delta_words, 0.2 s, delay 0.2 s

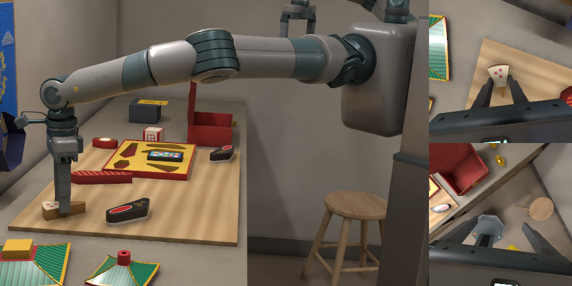R 299 224 2058, 0 100 0, 73 0 68, 128. L -321 506 1243, 0 100 0, -41 0 91, 42. Base. Camera 545, 1 27 96, 100 -5 0

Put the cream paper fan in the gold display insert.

L right 3 up 31 away 5 cw 4 close 3 B500500500
